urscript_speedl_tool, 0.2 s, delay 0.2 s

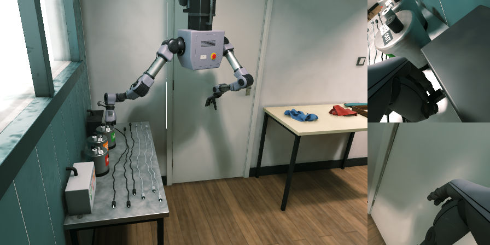R 265 783 2271, -1 100 -1, -60 0 80, 96, tips 15 -12 123, 26 105 124, 5 106 125, -16 106 122, -40 102 103. L -534 811 1823, -9 97 24, -19 -25 95, 10, tips 14 -33 124, 22 -60 126, 5 -55 126, -12 -43 56, -28 -40 51. Base. Camera 878, 1 38 92, 100 -3 0

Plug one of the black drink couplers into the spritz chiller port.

speedl(in_tool([0.000, 0.000, 0.000, 0.00, 0.00, 0.00]), a=5) # right
rq_move(0) # right
set_thumb([0.000, 0.000, 0.000]) # right
set_index([0.000, 0.000, 0.000]) # right
set_middle([0.000, 0.000, 0.000]) # right
set_ring([0.000, 0.000, 0.000]) # right
set_little([0.000, 0.000, 0.000]) # right
speedl(in_tool([0.008, 0.002, -0.002, 0.00, 0.00, 0.00]), a=5) # left
rq_move(255) # left
set_thumb([0.000, 0.000, 0.000]) # left
set_index([0.000, 0.000, 0.000]) # left
set_middle([0.000, 0.000, 0.000]) # left
set_ring([0.000, 0.000, 0.000]) # left
set_little([0.000, 0.000, 0.000]) # left
set_base([0.000, 0.000, 0.00])
